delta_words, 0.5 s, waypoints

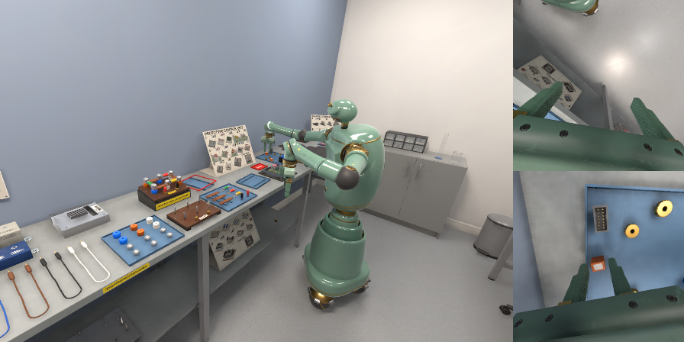R 130 587 1972, -1 100 0, 94 1 -33, 32. L 181 504 1066, -1 100 0, -7 0 -100, 110. Base. Camera 627, 2 37 93, 100 -7 0

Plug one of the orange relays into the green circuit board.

R down 12 tipaway 0 L right 0 tipaway 0 B500500500
